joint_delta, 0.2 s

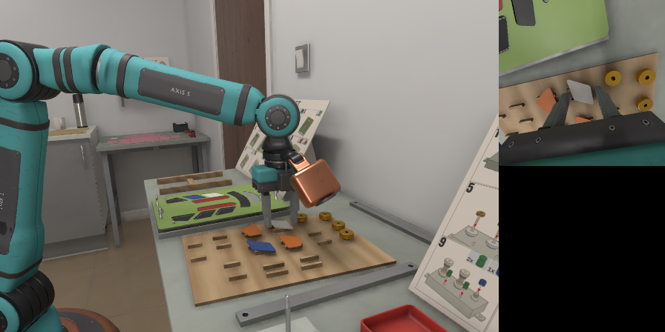R joints 45 11 95 0 74 67, 558 -492 29, 0 0 -100, 93 -36 0, 50. Camera 112 -980 310, 58 78 -24, 79 -61 -4

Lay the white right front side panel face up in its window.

R500500502500498500500
